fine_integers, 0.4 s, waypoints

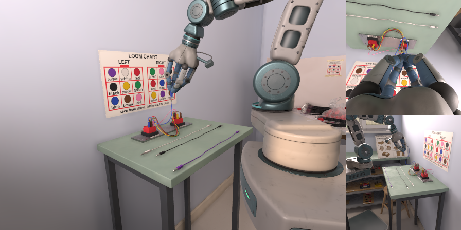R 392 -263 1072, 41 -19 -89, 86 41 31, 0, tips 0 -8 161, 11 0 160, 0 10 161, -11 0 161. Base. Camera 239 434 1120, 22 -95 -22, -98 -22 -4
39226,-26346,107157,14904,22236,1069,0,0,-849,16088,1079,0,16039,0,1029,16055,-1117,0,16058,0,0,0

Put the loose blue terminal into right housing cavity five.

38125,-41270,106765,9422,26109,2256,0,0,552,15338,-671,0,15089,0,-621,15105,633,0,15108,-1,0,-3
